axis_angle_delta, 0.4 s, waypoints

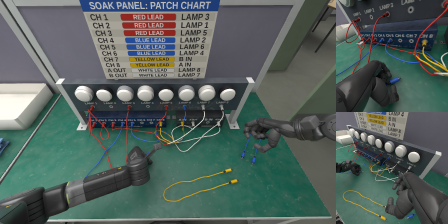R 351 -278 1028, -20 46 -86, 95 31 -6, 12, tips 17 28 107, 17 67 108, 6 43 74, -10 40 66, -22 39 60. L 418 103 797, 28 -29 -91, -72 -69 0, 13, tips 17 -27 106, 17 -67 108, 6 -43 74, -10 -40 66, -21 -39 60. Base. Head 0 47. Camera 70 -2 1485, 68 0 -73, 0 -100 0

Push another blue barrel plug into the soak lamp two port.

right position: -0.1 0.0 0.0; gripper: 1.2; thumb: 0.0 0.0 0.0; index: 0.0 0.0 0.0; middle: 0.0 0.0 -0.1; ring: 0.0 0.0 -0.1; little: 0.0 0.0 -0.1
left position: 0.0 0.0 -0.5; rotation: -0.42 -0.89 -0.15 0.1; gripper: 0.9; thumb: 0.0 -0.3 0.0; index: 0.1 0.3 0.0; middle: 0.0 0.0 -0.1; ring: 0.0 0.0 0.0; little: 0.0 0.0 0.0
base: 0.0 0.0 0.0
